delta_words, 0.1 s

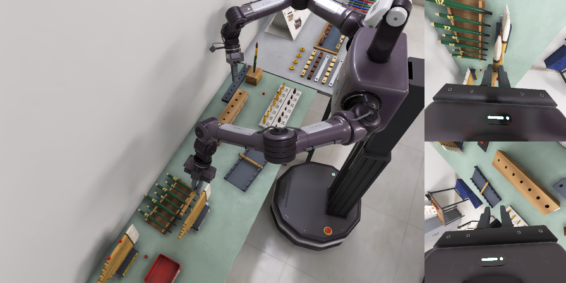R 74 1172 1099, 10 79 -60, -16 61 78, 22. L -94 1247 593, -21 90 -38, 88 0 -48, 12. Base. Camera 2220, -2 84 55, 100 3 0

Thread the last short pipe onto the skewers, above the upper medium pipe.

R right 0 L right 3 near 1 close 12 B500500500
